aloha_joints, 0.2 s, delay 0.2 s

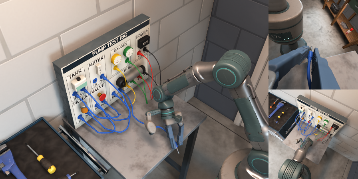R joints -13 29 114 24 76 21, 355 173 938, -63 26 -73, 38 92 0, 13. Torso joints 134. Base. Camera -77 804 2057, 53 -47 -71, -67 -75 0
[-0.219, 0.510, 1.983, 0.419, 1.320, 0.364, 0.14, 0.134, 0.000, 0.000, 0.000]

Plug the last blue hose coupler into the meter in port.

[-0.234, 0.328, 2.049, 0.451, 1.073, 0.666, 0.00, 0.134, 0.000, 0.000, 0.000]
